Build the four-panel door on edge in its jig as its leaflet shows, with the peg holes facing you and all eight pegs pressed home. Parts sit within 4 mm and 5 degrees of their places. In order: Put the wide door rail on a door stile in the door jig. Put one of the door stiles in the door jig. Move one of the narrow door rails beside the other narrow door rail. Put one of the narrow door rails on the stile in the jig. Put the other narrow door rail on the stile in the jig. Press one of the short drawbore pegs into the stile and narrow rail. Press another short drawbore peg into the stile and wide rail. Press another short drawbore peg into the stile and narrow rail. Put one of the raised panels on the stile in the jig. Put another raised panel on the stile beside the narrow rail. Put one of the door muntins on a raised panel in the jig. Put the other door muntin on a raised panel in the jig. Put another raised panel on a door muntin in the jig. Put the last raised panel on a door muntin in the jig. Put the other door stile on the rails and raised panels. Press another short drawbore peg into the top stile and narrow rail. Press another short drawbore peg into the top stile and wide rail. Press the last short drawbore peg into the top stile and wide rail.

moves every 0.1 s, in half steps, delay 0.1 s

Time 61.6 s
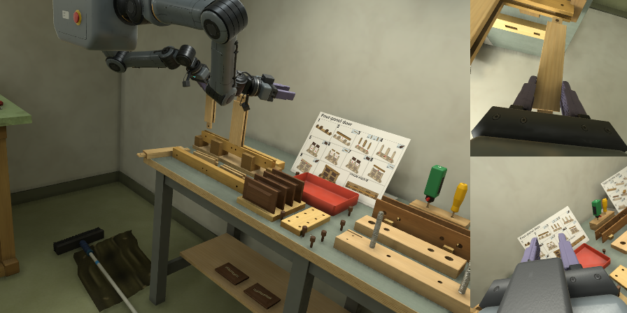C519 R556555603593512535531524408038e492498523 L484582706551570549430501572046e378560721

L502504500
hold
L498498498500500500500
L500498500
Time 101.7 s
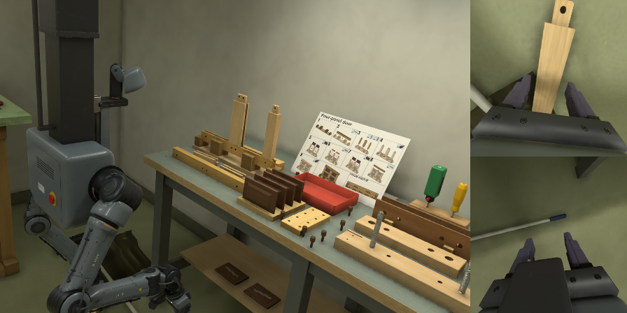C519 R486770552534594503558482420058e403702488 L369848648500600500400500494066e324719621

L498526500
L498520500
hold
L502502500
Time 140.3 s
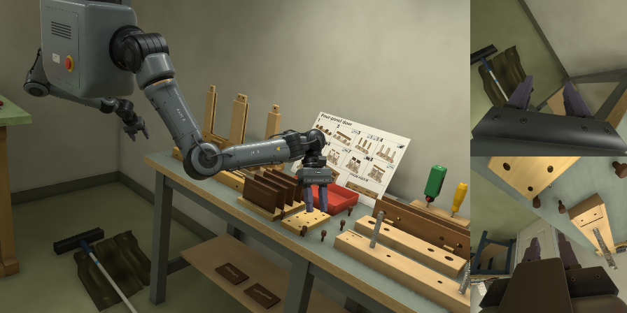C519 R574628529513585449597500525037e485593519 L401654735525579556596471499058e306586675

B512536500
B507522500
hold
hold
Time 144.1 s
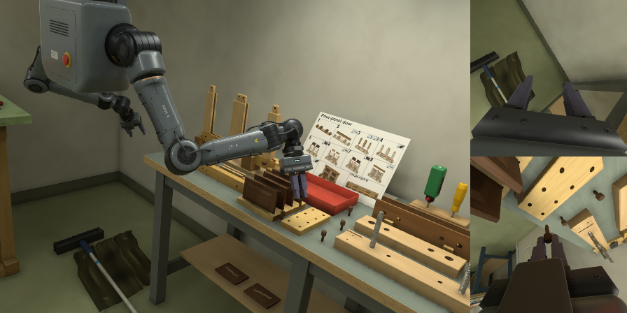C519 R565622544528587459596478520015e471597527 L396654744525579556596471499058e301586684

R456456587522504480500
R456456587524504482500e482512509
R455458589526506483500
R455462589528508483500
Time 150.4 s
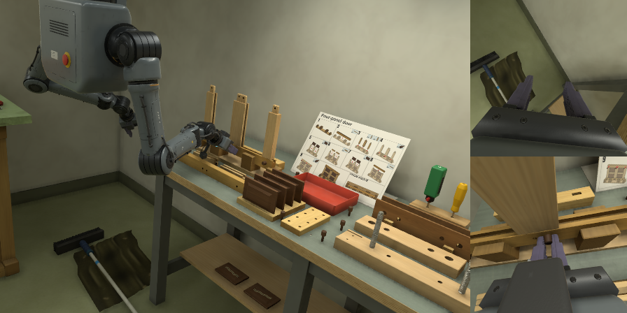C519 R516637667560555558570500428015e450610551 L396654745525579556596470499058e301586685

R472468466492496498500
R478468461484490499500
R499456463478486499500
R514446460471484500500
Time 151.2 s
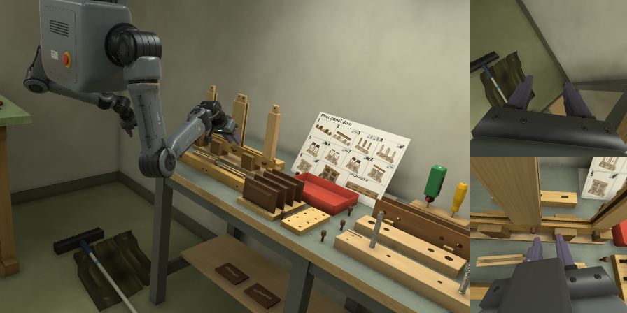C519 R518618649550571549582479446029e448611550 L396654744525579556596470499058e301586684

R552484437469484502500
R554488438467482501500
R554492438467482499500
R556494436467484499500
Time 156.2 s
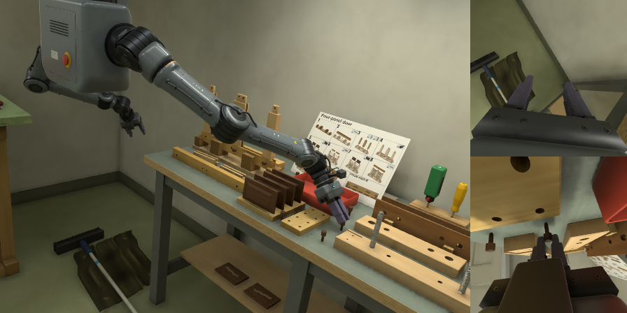C519 R608645545550571450571500570015e504571541 L396654744525579556596470499058e301586685

R499482504502500498500
R492466511509502496500
R481452523516506491500
R466438538523508488500
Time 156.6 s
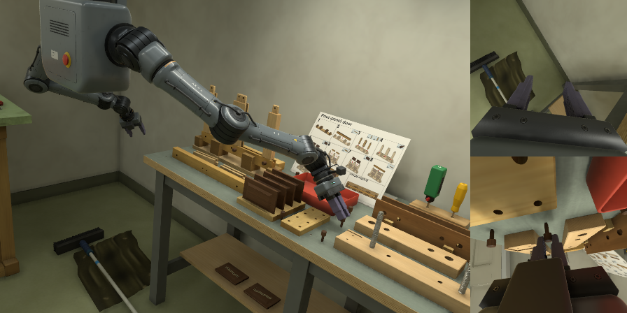C519 R607639546551571452572494569015e502571534 L396654744525579556596470499058e301586685

R452432555530510486500
R444432562532512484500
R440436565532512484500
R439436567532512484500
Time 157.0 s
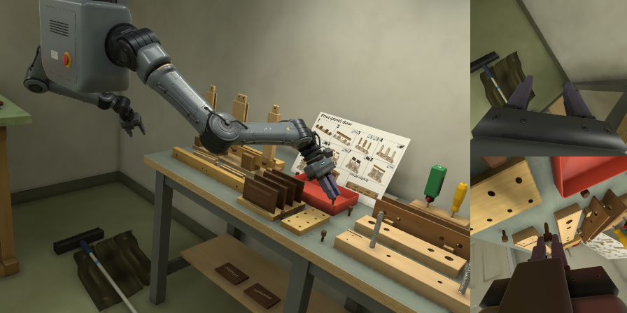C519 R596625559557574465575471560015e494579527 L396654744525579556596470499058e301586684

R439438567532512484500
R439438567532512484500
R437440567532512484500
R436442571532512484500
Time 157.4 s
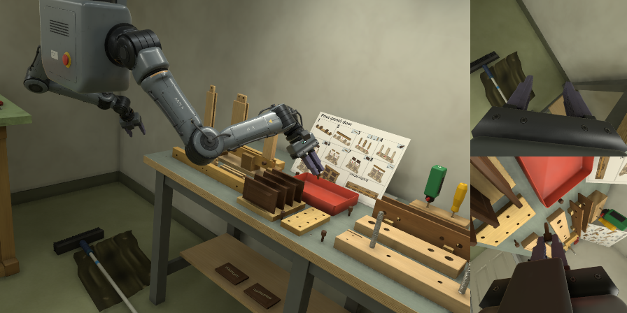C519 R583610574564574477574449544015e484591531 L396654744525579556596471499058e301586684

R434446572532512484500
R432454574532510484500
R431462578532510484500
R431472580532512484500e504490472
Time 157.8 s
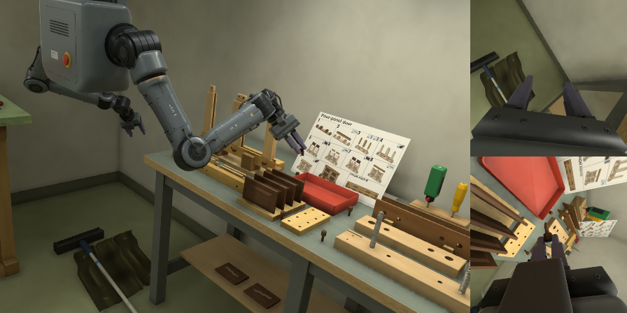C519 R568599590572569489569432523015e478596534 L396654744525579556596471499058e301586685

R429480579532510482500e523470460
R427492579532510482500e542454464
R428502581532510484500e560438476
R431516578531508486500e568436498
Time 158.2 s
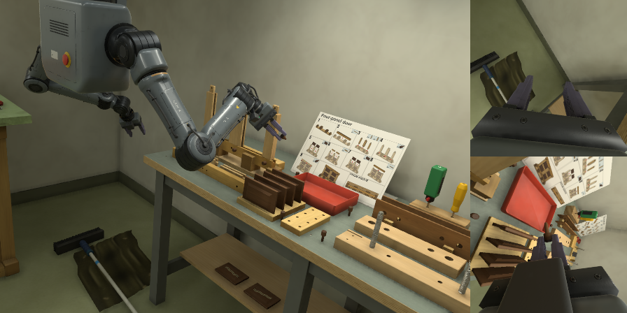C519 R552596608580560498560420499015e487586526 L396654744525579556596471499058e301586684

R434524572529508488500
R437532567529508488500
R442538564527510487500
R444544562527510487500
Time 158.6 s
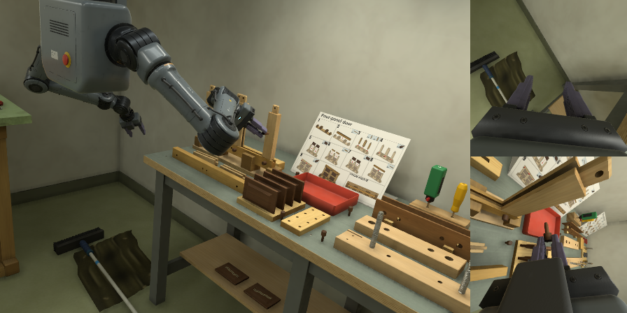C519 R537602623587550505550416476015e501573535 L396654744525579556596471499058e301586685

R442552564530510486500
R440556563523508488500
R438560563
R436564562
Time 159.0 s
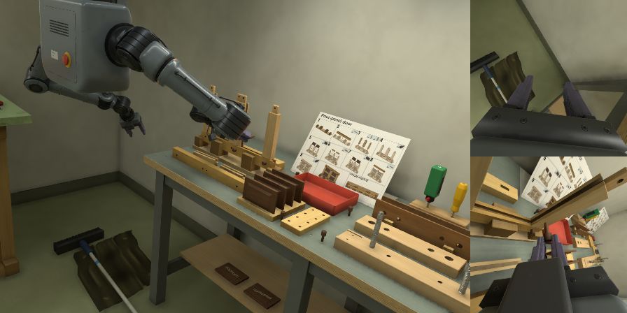C519 R524613637591540507539418459015e504573556 L396654744525579556596471499058e301586685

R436564562
R440562563
R444560564
R455552560
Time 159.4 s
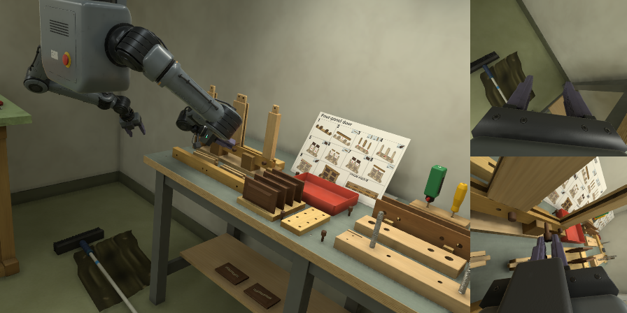C519 R511627652591540507539418459015e497580575 L396654744525579556596471499058e301586685

R473538552
R490526541
R501518533
R504510521
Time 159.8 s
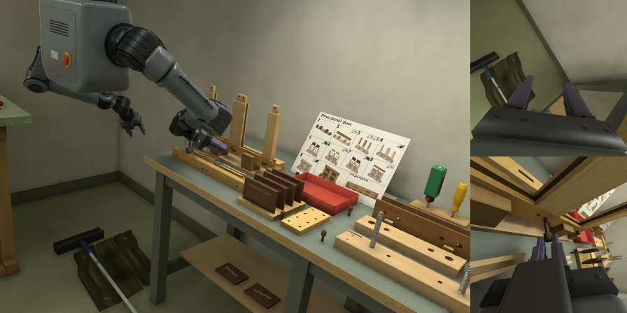C519 R506635662591540507539418459015e492580586 L396654744525579556596471499058e301586685

R502502509
hold
R500500500
hold
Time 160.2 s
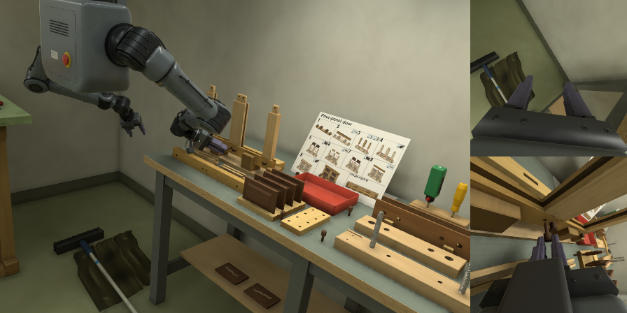C519 R506636664591541507540418459015e492580587 L396654744525579556596470499058e301586685

R502500502
R505500505
R505500505
R505502505500498500500
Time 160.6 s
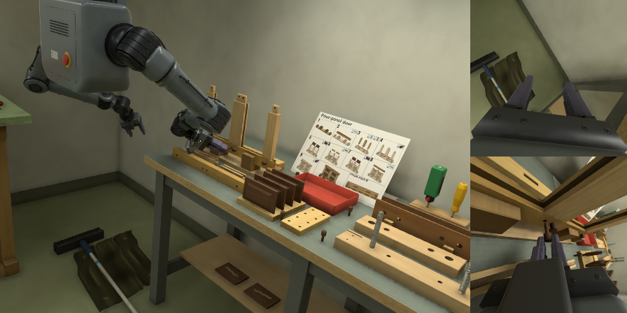C519 R507636665591541507540418459015e492580588 L396654744525579556596470499058e301586685

R505502505
R505500505
R503498505
R504500503
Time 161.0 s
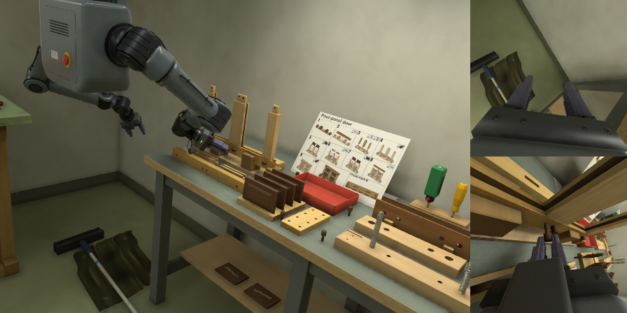C519 R508636666591541508540418459015e492579588 L396654744525579556596470499058e301586685

R505500503
R507500506
R507500507
hold
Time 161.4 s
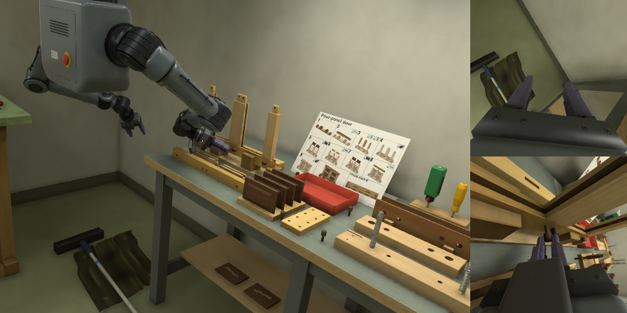C519 R509636667591540508540418459015e492578589 L396654744525579556596470499058e301586685

hold
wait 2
R504500503
R507500507
R510500510
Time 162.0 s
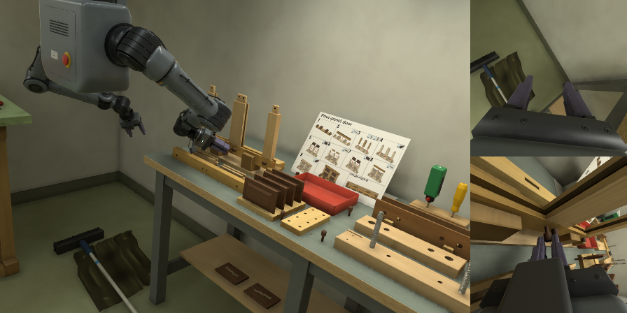C519 R510636668591540508540418459015e492578590 L396654744525579556596471499058e301586685

R510500510
R510500510
R512500511
R514500513
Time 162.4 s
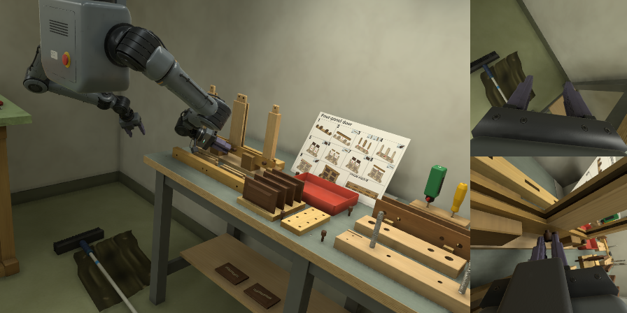C519 R511636669591540507540418459015e492578591 L396654744525579556596471499058e301586684

R515498515
R515498515
R516498513
R519498516
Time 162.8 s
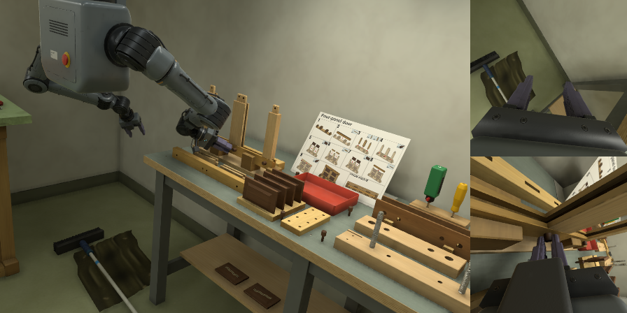C519 R512636670591541507540418459015e491577592 L396655744525579556596471499058e301586684

R521498519
hold
hold
hold
R509498508502500500514
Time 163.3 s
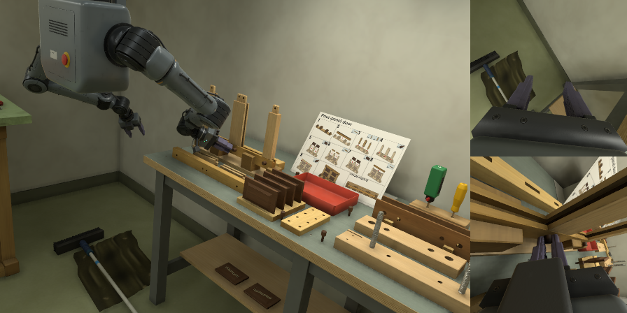C519 R512636670591540507540418459015e491577593 L396655743525579556596471499058e301586684

R498498502500500500500
R480490500
R462482496500498500500
R465484491492494500500
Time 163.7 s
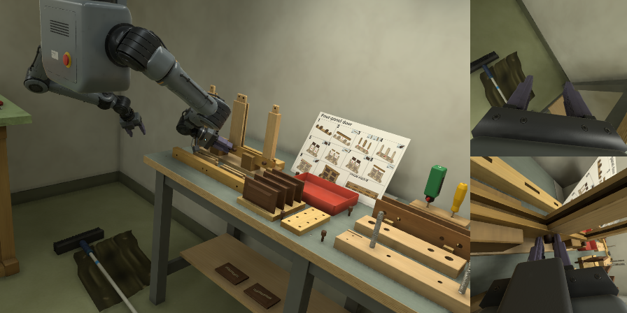C519 R510634671591541507540418459029e490579592 L396654745525579556596470499058e301586685

R482484490484488501500
R495482483477484501500
R500484471473482503500
R503488464471482502500
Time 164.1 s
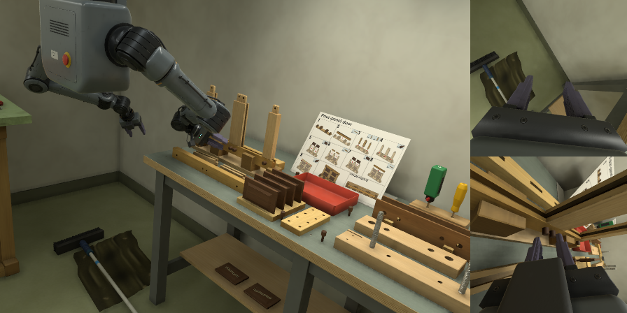C519 R506631667590543510544414475029e492581585 L396654744525579556596470499058e301586685

R509492465469482502508
R513494466469480502500e507514457
R516496464469480504500e505512454
R518498463469480504500e507510457
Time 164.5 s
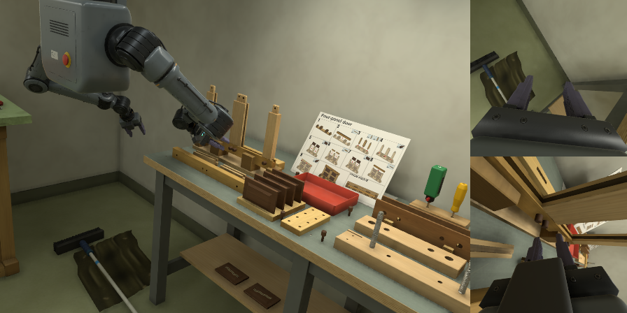C519 R508629659587548513548412503029e494583575 L396654744525579556596470499058e301586684

R517500465471482502500
R517502465471482502500
R517500465469480502500
R519500465469480502500
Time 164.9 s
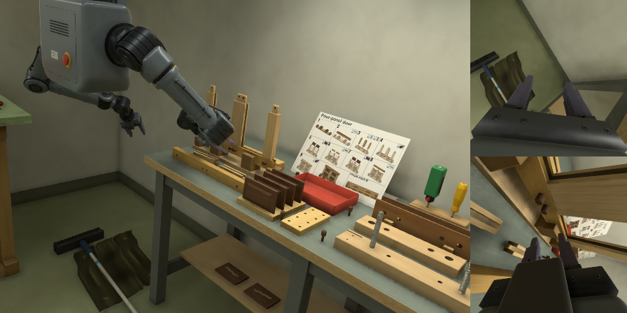C519 R512629651584553513547417530037e495585565 L396654744525579556596470499058e301586684

R519502465471482504500
R517502465471482504500
R517502465469480502500
R519502465469480502500
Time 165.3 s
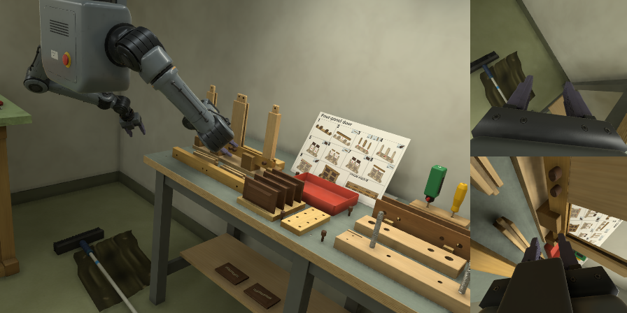C519 R515629643580559513543429556037e494586556 L396654744525579556596470499058e301586684

R519502465471480502500
R518502463471480502500
R518502463469482504500
R519502465469482504500
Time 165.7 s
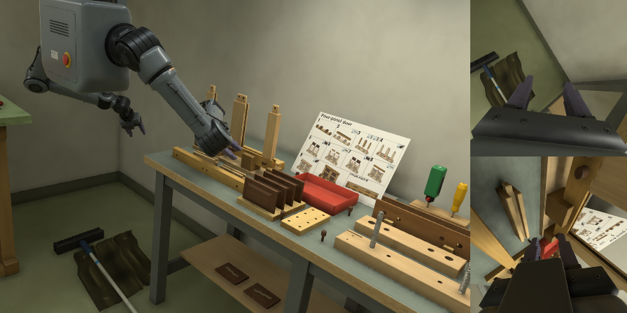C519 R520629635577563511534445577037e491589549 L396654744525579556596470499058e301586684

R519502465471480502500
R520500463471480502500e488506469
R518502463469482502500e482510470
R518502463469482502500e481510472
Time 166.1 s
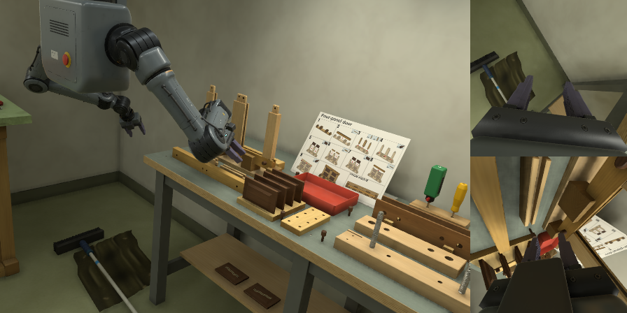C519 R524630627574567507522466591037e487591542 L396654744525579556596470499058e301586684

R519500465469480502500e481510474
R519500465471480502500e478512479
R517500465473482503500e479512483
R514500470475484503500e485506485
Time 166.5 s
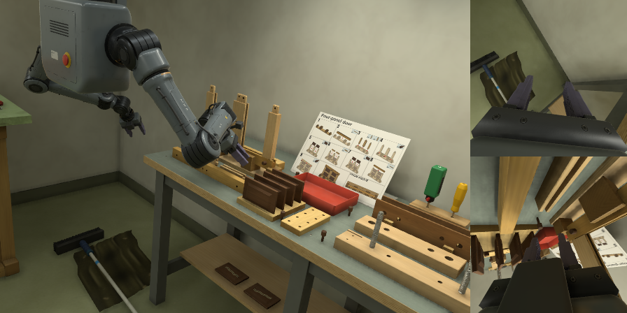C519 R528630619571570502508488599037e483593537 L396654744525579556596470499058e301586684

R510500480481488502500e488504487
R506500489e495504495
Re498502500
R500500500498500500500
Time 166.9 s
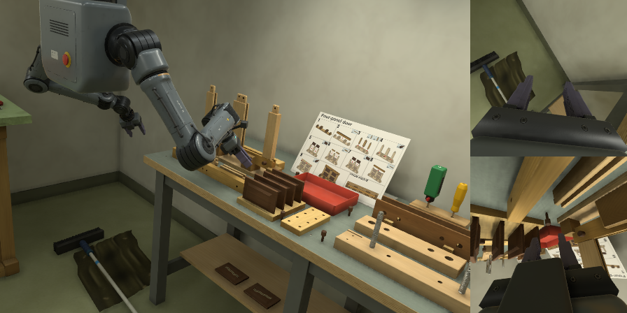C519 R530630615570571500501499600037e481594536 L396654744525579556596470499058e301586684

hold
hold
R518520504
R538540506502500498500
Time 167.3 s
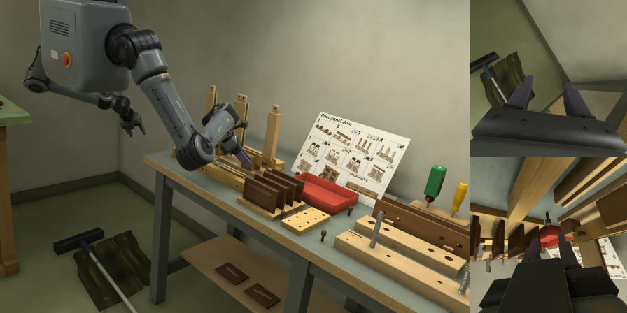C519 R530631615570571499501500600037e484592536 L396654744525579556596471499058e301586684

R551544500
R550544496
R538540496500500502500
R527532497
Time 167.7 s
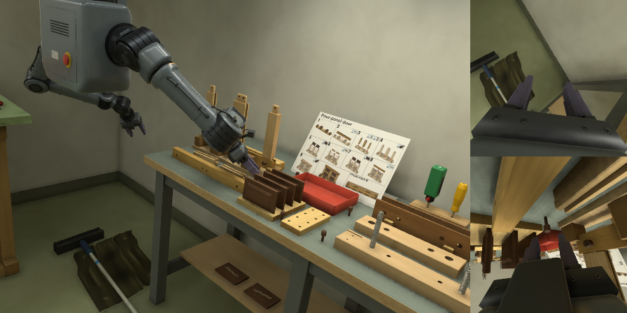C519 R540640615571570499502500600037e502573537 L396654744525579556596470499058e301586685

R520522500
R516514499
R508508500
hold
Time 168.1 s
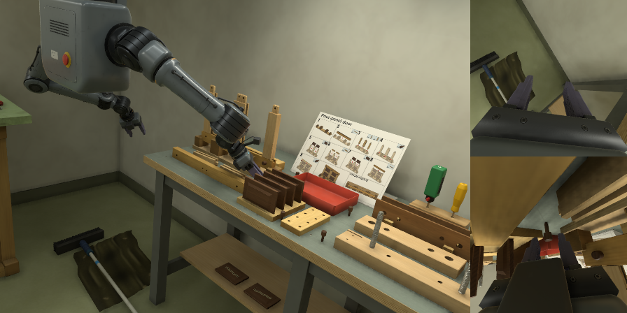C519 R545645615571570499501500600037e504569538 L396654744525579556596470499058e301586685

hold
R500500500500500500464
hold
hold
hold
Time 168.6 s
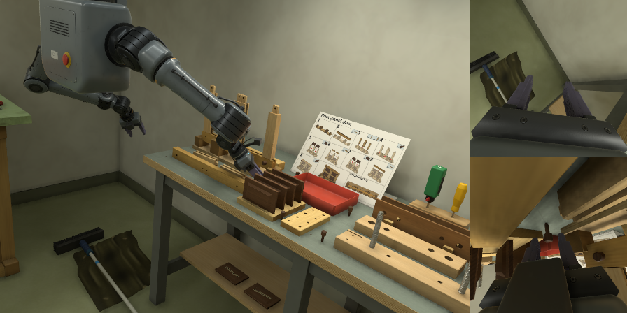C519 R545645615571570499501500600024e505569538 L396654744525579556596470499058e301586685

hold
hold
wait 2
R500492500
R500484502502502500500
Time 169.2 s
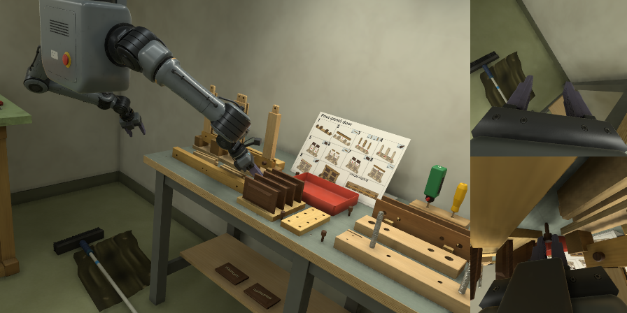C519 R545645615571570499501500600015e504569538 L396654744525579556596470499058e301586684

R494478507508506500500
R485474515515512499500
R472476527522516501500
R461480539526520501500
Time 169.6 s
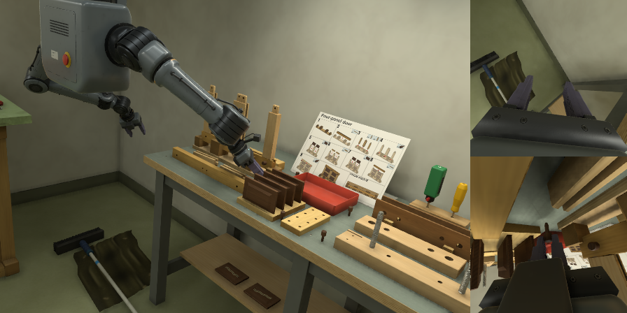C519 R543640618571570501508491599015e502574538 L396654744525579556596470499058e301586684

R456486546528522502500
R453492550531522500500
R453496550531522500500
R453498548528522502500
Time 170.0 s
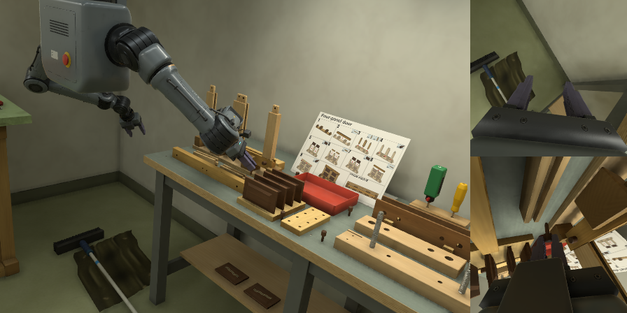C519 R533637628571570505524469592015e496582543 L396654744525579556596471499058e301586685

R451500547528520502500
R453500548531520500500
R456498546531522500500
R453500548530522502500
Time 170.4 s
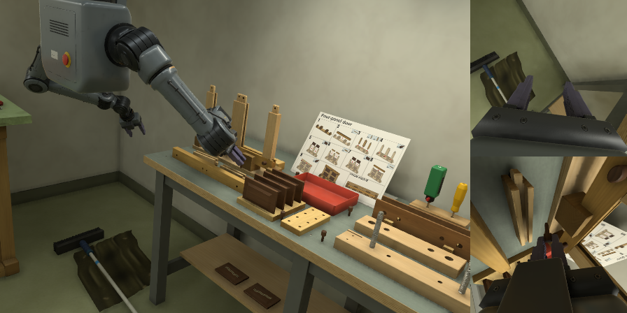C519 R523637639572569509538450578015e495585550 L396654744525579556596471499058e301586685

R451502547530522502500
R453500548531520500500
R455498548528520502500
R455498548528522502500
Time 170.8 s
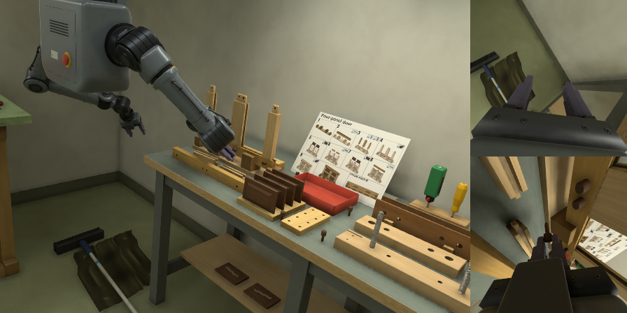C519 R512637649573567513550435557015e495585560 L396654744525579556596471499058e301586685

R451500547530522502500
R453500548530522502500
R456500546528522502500
R453500548528520502500
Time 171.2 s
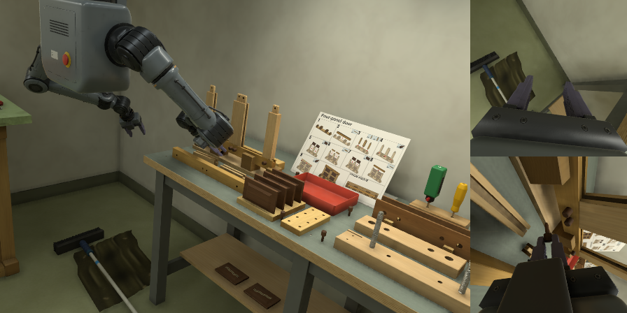C519 R502637660575565515559425531015e493585572 L396654744525579556596471499058e301586685

R453498548531520500500
R454498546531522500500
R454500546528522502500
R453500548528520502500
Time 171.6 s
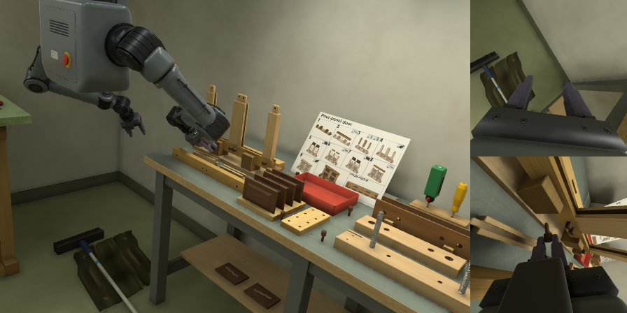C519 R492637670577561516562421503015e489584585 L396654744525579556596471499058e301586685

R453500548530520502500
R456498546530522502500
R457498548530522502500
R459498551528520502500
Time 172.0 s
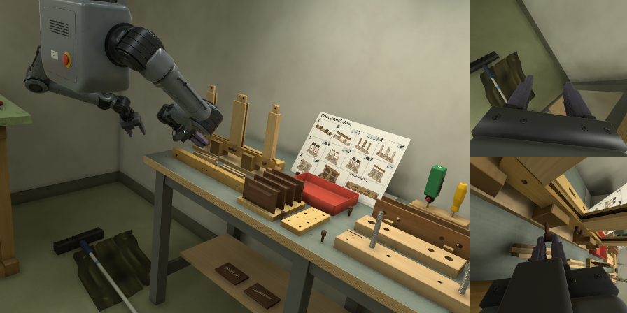C519 R482637681579558517561425475015e482583597 L396654744525579556596471499058e301586685

R465500552528520502500
R475500552526520501500
R489498543522516501500
R502498531516510501500
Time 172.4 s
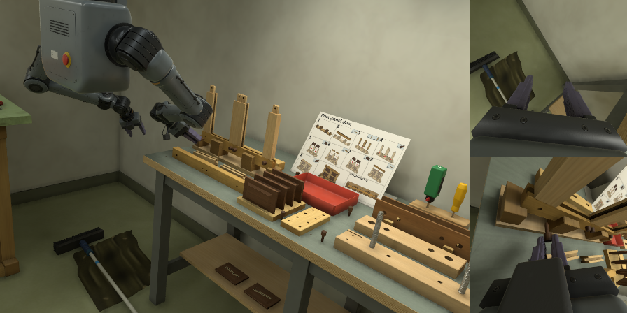C519 R475636693582555516555433451015e472581608 L396654744525579556596471499058e301586685

R505500515508504502500
hold
R500502500500500500500
hold
